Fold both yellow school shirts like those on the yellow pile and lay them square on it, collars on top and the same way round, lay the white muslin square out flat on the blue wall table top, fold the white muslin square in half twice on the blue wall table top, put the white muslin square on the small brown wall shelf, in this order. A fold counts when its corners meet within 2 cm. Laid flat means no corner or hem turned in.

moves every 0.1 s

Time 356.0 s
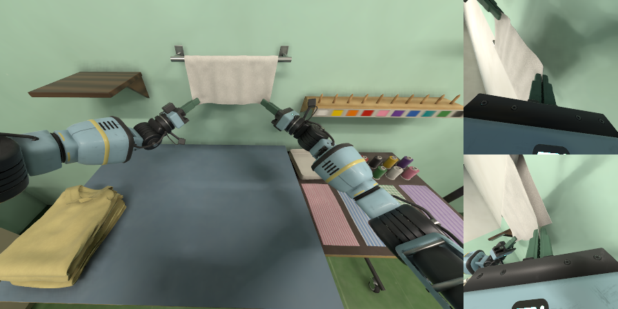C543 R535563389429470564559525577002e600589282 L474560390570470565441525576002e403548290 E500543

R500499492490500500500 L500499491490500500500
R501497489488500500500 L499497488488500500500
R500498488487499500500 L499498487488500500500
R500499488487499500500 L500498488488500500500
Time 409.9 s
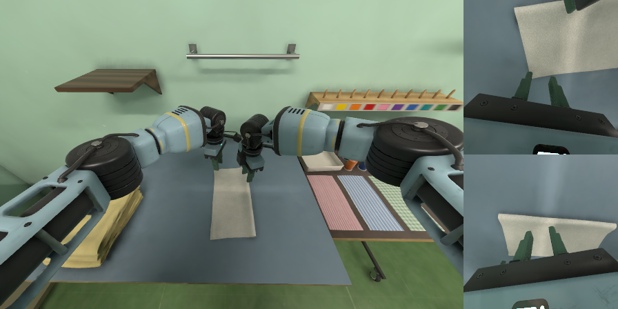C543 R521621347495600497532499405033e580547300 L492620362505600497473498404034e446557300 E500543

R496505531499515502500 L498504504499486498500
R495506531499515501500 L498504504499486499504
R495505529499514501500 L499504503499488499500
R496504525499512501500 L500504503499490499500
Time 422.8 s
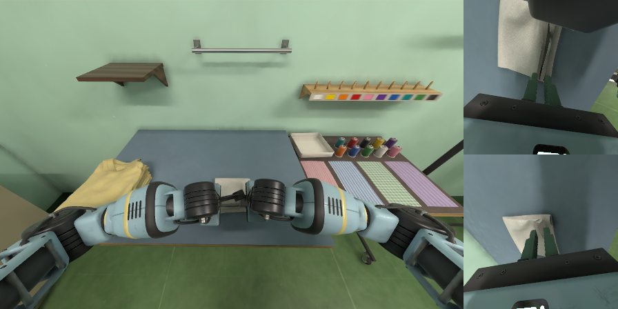C543 R520626320489590542501543410014e601588283 L494625319510590542501542409014e414591281 E500543

R501486498490500500496 L499486498490500500495
R500489501489500500500 L499489500490500500500
R500494503489500500500 L499494504489500500500e503491507
R500497509489500500500 L499497509489500500500
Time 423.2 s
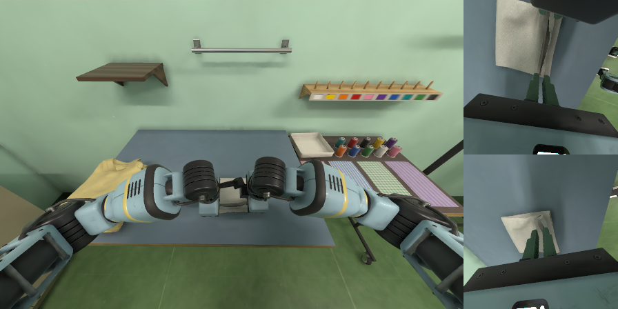C543 R521621320489596528501528404010e599583286 L493620319510596528501528404009e416587284 E500543

R500498514489500500490 L499498513489500500491
R500499517489500499500 L499499517489500500500
R499499518490500500500 L499499518490500500500
R499500512494500500500 L500500512494500500500
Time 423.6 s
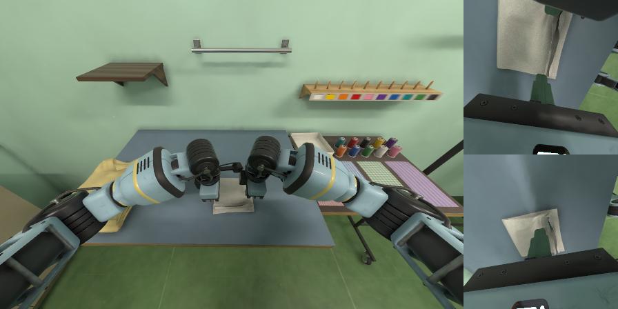C543 R520620327490599511501511401000e594581289 L493620326510599512501512401000e420584287 E500543

R500500504
hold
hold
hold
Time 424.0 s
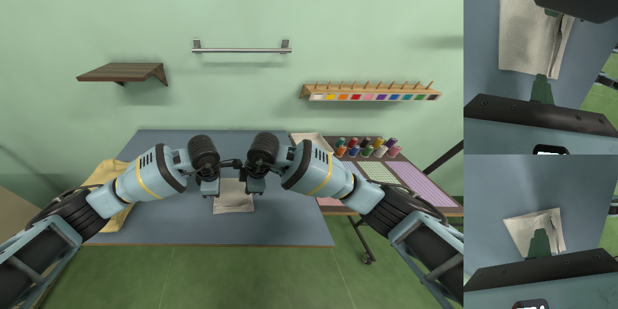C543 R520620328490599510501510401000e593580290 L493620327510599510501510401000e420584288 E500543

hold
L499500501
R500501501
hold
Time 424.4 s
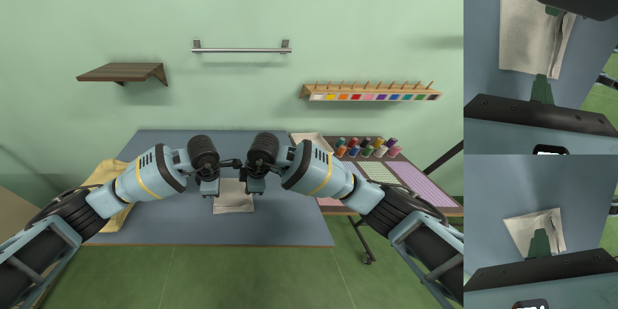C543 R521620329490599510501510401000e593580290 L493620327510599510501510401000e420584288 E500543

hold
hold
R501507506497500500500 L499508506497500500500
R501514512494500500500 L498515511494500500500
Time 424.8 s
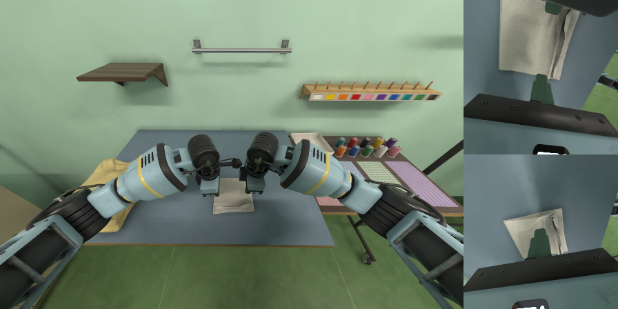C543 R521623331490599507500507400000e593581290 L492622329510599507501507400000e421584288 E500543

R501516512493500500500 L498516511493500500500
R501514507494500500500 L499514507494500500500
R501513502 L499513502
R501512499 L500513498
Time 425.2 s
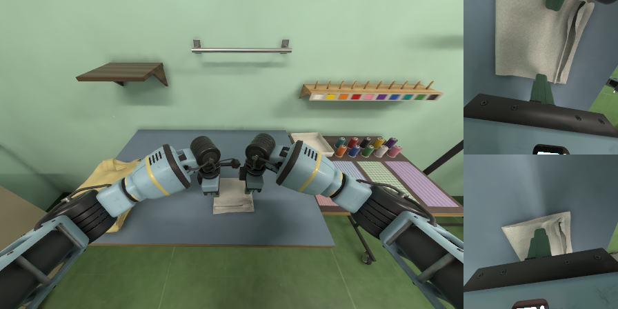C543 R521629333490600500501500400000e589582290 L492628331510600500501500400000e423585288 E500543

R501511498 L500510498
R501509497 L500508497
R500505496 L500505496
R500502494 L500502494
